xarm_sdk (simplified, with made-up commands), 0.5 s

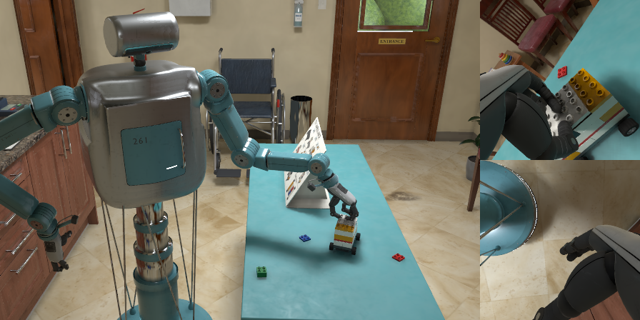R -3 -303 766, -73 41 -55, 45 -33 -83, 96, tips 15 -12 123, 21 106 124, 4 106 125. L 348 610 822, 0 1 -100, -78 -62 -1, 8, tips 18 -31 107, 18 -62 108, 7 -45 63. Base. Camera 1496 -394 1707, -82 42 -40, 46 89 0
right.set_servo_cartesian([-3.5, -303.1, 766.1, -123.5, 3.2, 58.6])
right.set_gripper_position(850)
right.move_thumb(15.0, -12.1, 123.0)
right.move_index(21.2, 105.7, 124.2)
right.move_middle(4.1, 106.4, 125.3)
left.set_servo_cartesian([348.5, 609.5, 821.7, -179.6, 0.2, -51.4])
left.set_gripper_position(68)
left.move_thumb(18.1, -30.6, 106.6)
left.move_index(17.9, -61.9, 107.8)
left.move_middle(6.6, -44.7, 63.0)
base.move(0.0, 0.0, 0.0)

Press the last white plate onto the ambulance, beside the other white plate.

right.set_servo_cartesian([-3.2, -302.7, 766.2, -123.5, 3.2, 58.6])
right.move_thumb(15.0, -12.0, 123.1)
right.move_index(21.2, 105.6, 124.3)
right.move_middle(4.0, 106.3, 125.3)
left.set_servo_cartesian([346.9, 610.0, 798.8, -179.8, 0.2, -51.3])
left.set_gripper_position(0)
left.move_thumb(18.6, -39.1, 102.4)
left.move_index(19.8, -52.1, 102.9)
left.move_middle(6.6, -44.7, 62.9)
base.move(0.1, 0.1, 0.0)
